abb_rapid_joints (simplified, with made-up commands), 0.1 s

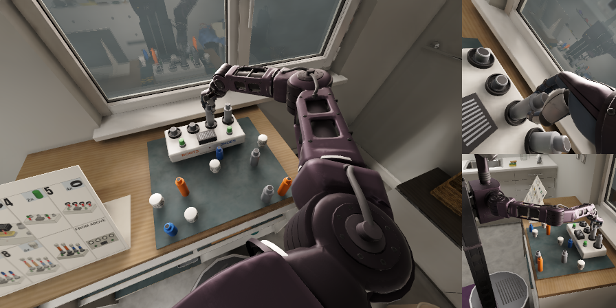R joints 92 53 -104 71 81 -42 21, 649 -331 158, 2 0 -100, 100 7 2, 29, tips 12 17 104, 20 59 106, 5 58 105, -8 36 47, -18 36 43. Torso joints 661. Base. Head -37 51. Camera 133 -57 596, 49 -37 -79, -60 -80 0
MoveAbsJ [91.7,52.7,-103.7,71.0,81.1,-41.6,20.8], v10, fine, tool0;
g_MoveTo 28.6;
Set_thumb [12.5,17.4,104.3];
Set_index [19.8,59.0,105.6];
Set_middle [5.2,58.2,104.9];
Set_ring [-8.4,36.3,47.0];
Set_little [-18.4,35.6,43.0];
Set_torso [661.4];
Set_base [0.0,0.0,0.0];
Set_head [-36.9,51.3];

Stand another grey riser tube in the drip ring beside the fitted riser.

MoveAbsJ [89.2,51.9,-103.6,69.3,80.9,-39.5,20.4], v100, fine, tool0;
g_MoveTo 13.6;
Set_thumb [13.5,37.4,99.3];
Set_index [18.8,47.0,102.6];
Set_middle [5.1,49.9,101.9];
Set_ring [-8.4,36.5,46.9];
Set_little [-18.1,35.6,43.0];
